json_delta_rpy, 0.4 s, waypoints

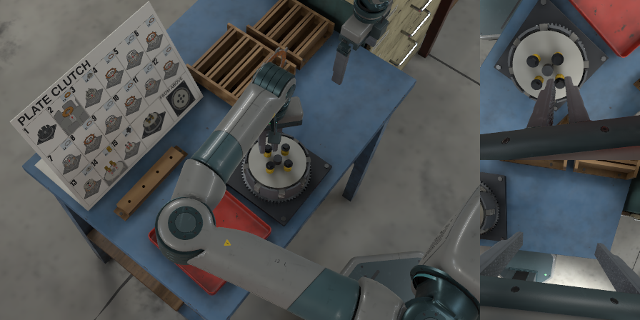R 511 -245 979, 0 0 -100, 0 -100 0, 128. L 551 26 893, 0 0 -100, 65 76 0, 18. Camera 191 574 2140, 28 -34 -90, -77 -63 0

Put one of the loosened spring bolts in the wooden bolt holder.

{"right": {"position": {"x": 0.0, "y": 0.0, "z": -0.1}, "rotation": {"roll": -0.1, "pitch": 0.0, "yaw": 0.0}}, "left": {"position": {"x": 0.2, "y": 0.1, "z": 0.5}, "rotation": {"roll": 0.1, "pitch": 0.1, "yaw": 10.4}, "grip": 0.00}}
